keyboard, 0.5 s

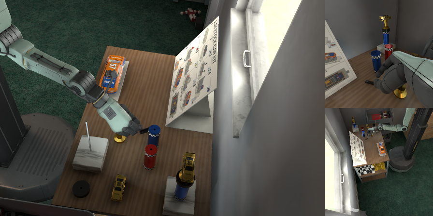R -4 1013 743, 58 77 26, 41 0 -91, 0, tips 20 44 146, 22 68 147, 8 52 88, -13 48 78. Camera 1850, 7 77 63, 100 -9 0

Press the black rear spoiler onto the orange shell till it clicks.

> d4 f4 w2 z7 thumb 0 -4 2 index -1 4 2 ring 0 0 1
